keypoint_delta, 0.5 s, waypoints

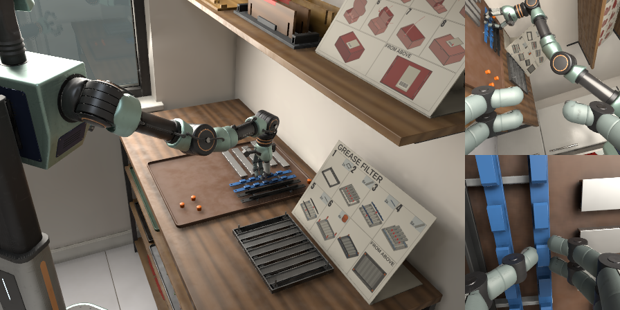R 133 944 1354, -1 100 4, -39 -4 92, 8, tips 0 -12 145, 12 13 146, -12 13 146. L -476 720 1359, 95 2 -33, -11 -92 -37, 33, tips 0 26 129, 12 -24 130, -12 -25 131. Base. Camera 974, 1 53 85, 100 -2 0

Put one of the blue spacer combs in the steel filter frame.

R505459486499499506509500492t500508497i500495498m500494498 L500500500500501500500501500t500500500i500501500m500500500 B500500500
